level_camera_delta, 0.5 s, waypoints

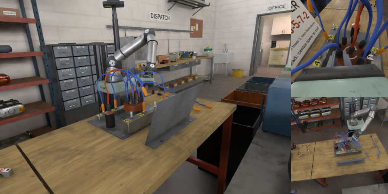R -36 293 1049, -30 61 -73, -93 0 38, 21. Base. Camera 444, -1 29 96, 100 5 0

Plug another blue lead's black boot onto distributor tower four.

R500518500502497502479 B500500500
